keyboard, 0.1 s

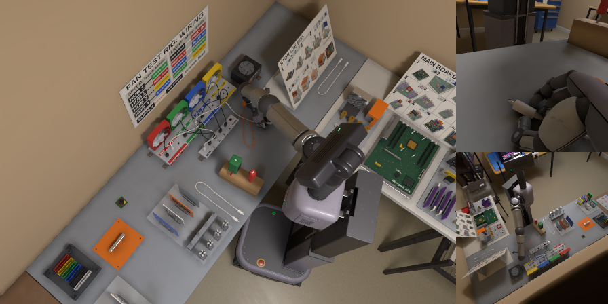R 271 1641 790, 66 74 -12, -10 -7 -99, 8, tips 15 24 91, 15 54 92, 5 36 62, -9 34 56. Base. Camera 2443, 4 93 36, 100 -5 0

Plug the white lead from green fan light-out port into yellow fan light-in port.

> x4 thumb 0 3 0 index 0 -5 0
